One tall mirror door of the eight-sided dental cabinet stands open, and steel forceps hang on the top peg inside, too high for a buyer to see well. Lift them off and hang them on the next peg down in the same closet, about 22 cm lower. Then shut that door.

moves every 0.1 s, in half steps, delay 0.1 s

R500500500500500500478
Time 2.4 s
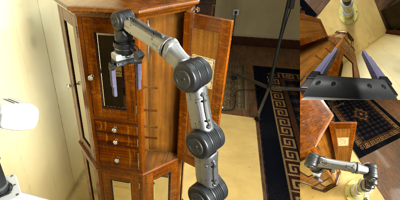C532 R478626474500600500415500448080e525584422

R504496500501500502500
R510490497506498506500
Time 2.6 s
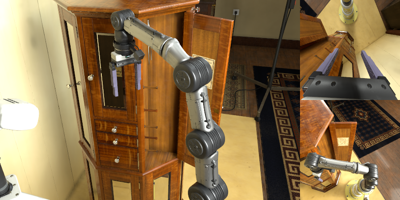C532 R478626474500600500415500448067e525584422

R520480498513496511500
R531468503518496517500
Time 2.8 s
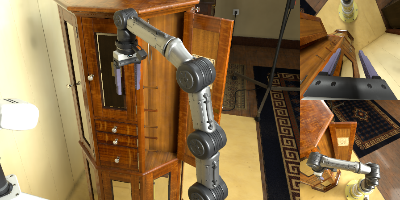C532 R480624474495600505415499447058e529583418

R539460513523496522500
R541456521527494524500
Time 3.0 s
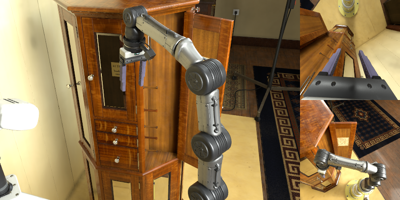C532 R484620475487598513416496445058e535582412

R540454528527494524500
R539452534527494524500
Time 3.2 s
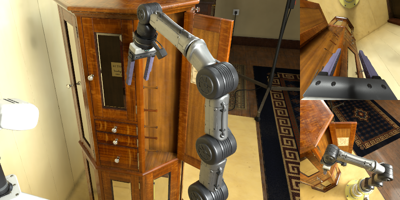C532 R488616477480596520418495443058e537581409

R538452541527494524500
R538452545527494524500
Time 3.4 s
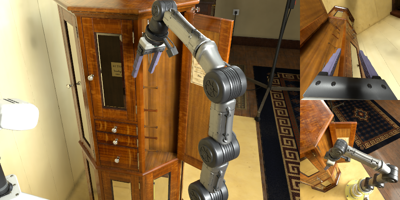C532 R493609482468589531420492440058e542581402

R538452550527494524500
R536450553527494524500
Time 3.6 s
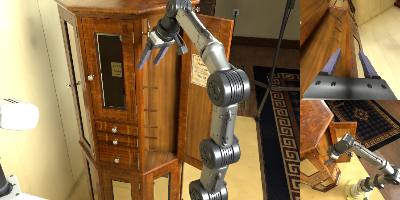C532 R497604488459582539423491437058e542582399

R534452554524494523500
R533456553523494522500
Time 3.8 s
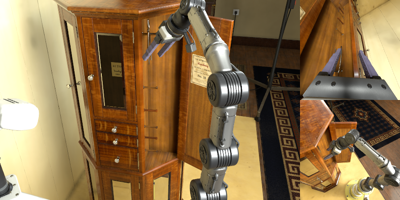C532 R500600492452576544424490435058e541582399

R527466542520496516500
R517478527513498511500
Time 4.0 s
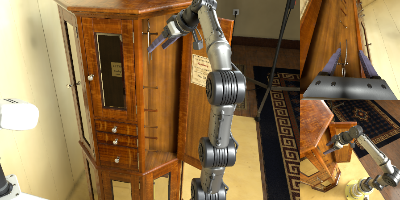C532 R504595498445567550427490432058e540581400

R509488513
R503496505503500501500
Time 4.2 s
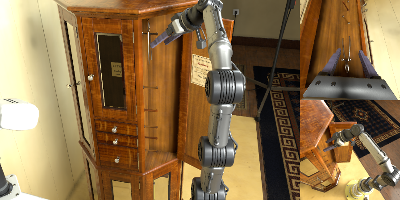C532 R505593500443565551428490432058e540581401

hold
hold
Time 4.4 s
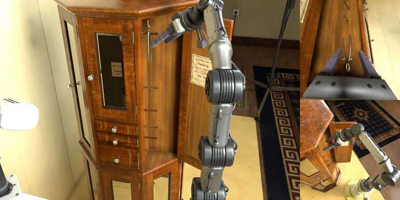C532 R505593500443564551428490432058e540581401

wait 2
R491508505500500500464
R483518511
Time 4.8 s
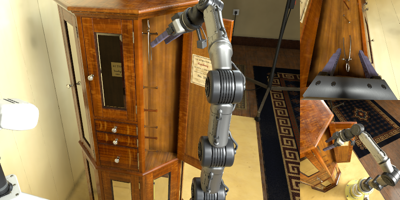C532 R505593500443564551427491432058e540581401

R475530521
R467536527
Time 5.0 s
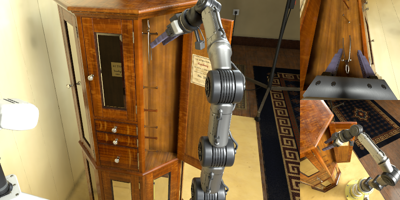C532 R503595502443564551427491432041e540581401

R467534527
R474528523
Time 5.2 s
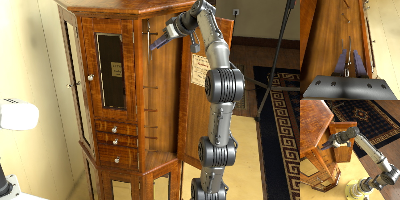C532 R499600505443564551428491432022e540582404

R480522518
R485518515
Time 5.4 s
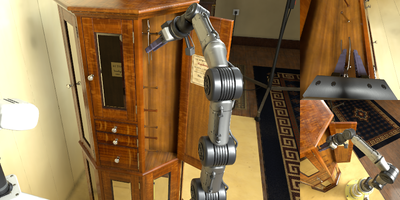C532 R496603508443564551428491432022e540582406

R493510508
R497504504
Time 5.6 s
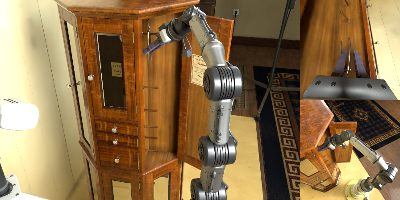C532 R495604509443564551427491432022e540582407

hold
hold
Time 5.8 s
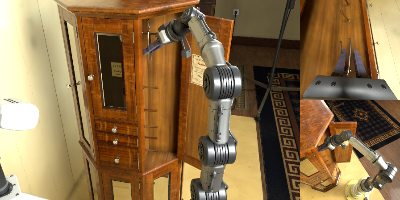C532 R495605509443564551427491432022e540582407

R499500498500500500478
hold
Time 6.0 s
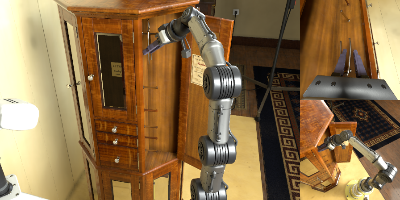C532 R495605509443564551427491432014e540582407

R500500500
hold
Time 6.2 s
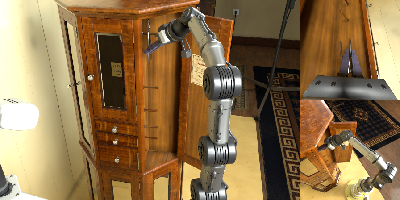C532 R495605509443564551427491432006e540582407

hold
hold
R500490500
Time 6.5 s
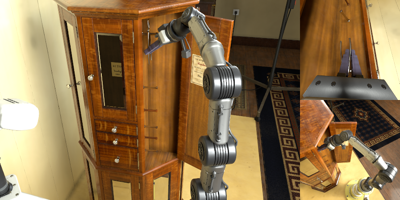C532 R495605509443564551427491432006e540582407

R504480498
R516478496
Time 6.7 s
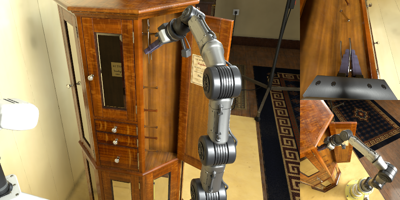C532 R495603509443564551427490432006e540582407

R531484494
R547492490
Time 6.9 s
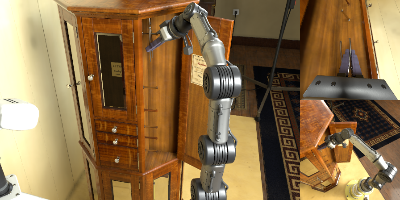C532 R497601509443564551428490432006e540582407

R554500487
R546520489
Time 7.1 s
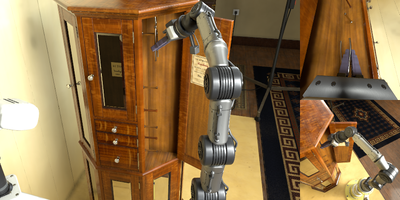C532 R504601507443564551428490432006e540582405

R530540493
R514564497
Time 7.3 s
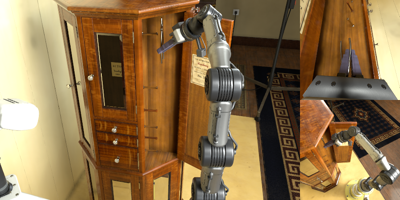C532 R508605506443564551428490432006e540582403

R504584500
R500594500
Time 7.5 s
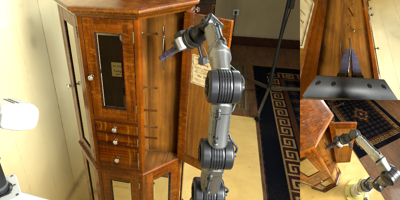C532 R508614506443564551428490432006e540582401

R500598500
R502600499
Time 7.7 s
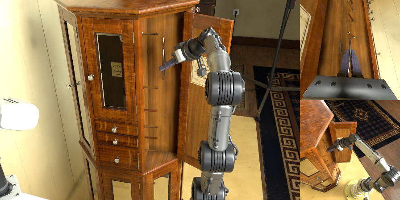C532 R508625506443564551428490432006e540583401

R502600499
R500596500
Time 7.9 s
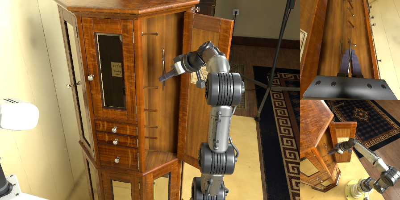C532 R508634506443564551428490432006e540583401

R497592499
R485574501
